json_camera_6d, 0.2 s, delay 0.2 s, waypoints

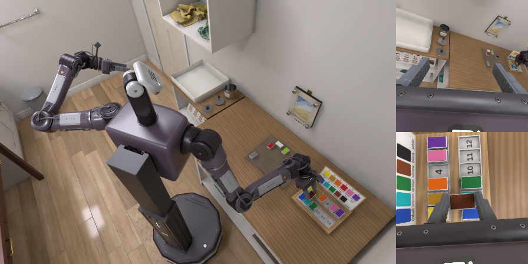R 573 313 1188, 41 84 36, -80 52 -30, 44. L -381 -338 1241, 89 5 46, 40 39 -83, 110. Base. Camera 1260, -11 -62 -78
{"right": {"position": [0.573, 0.313, 1.188], "rotation": [0.437, 0.162, -0.885, -0.801, 0.518, -0.301], "gripper": 0.044}, "left": {"position": [-0.381, -0.338, 1.241], "rotation": [0.219, -0.919, -0.329, 0.402, 0.392, -0.828], "gripper": 0.110}, "base": [0.000, 0.000, 0.000]}

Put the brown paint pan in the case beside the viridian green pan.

{"right": {"position": [0.597, 0.369, 1.155], "rotation": [0.413, 0.171, -0.894, -0.818, 0.501, -0.282], "gripper": 0.040}, "left": {"position": [-0.381, -0.338, 1.241], "rotation": [0.219, -0.919, -0.329, 0.402, 0.392, -0.827], "gripper": 0.110}, "base": [0.000, 0.000, 0.001]}
